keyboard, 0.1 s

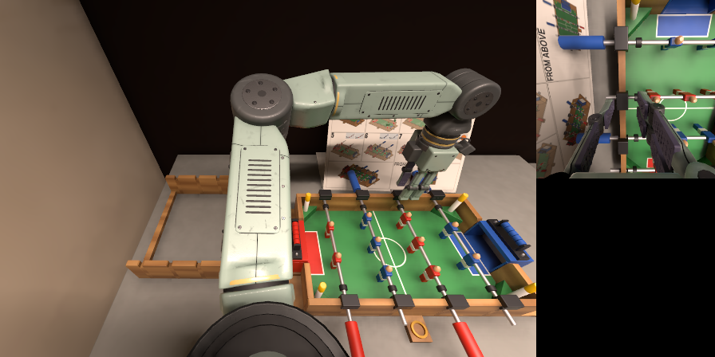R 355 426 380, 3 100 0, -1 0 -100, 36. Base. Head 0 46. Camera 548, 0 72 69, 100 0 0

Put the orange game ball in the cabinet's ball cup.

> d10 r6 s19 e2 z3
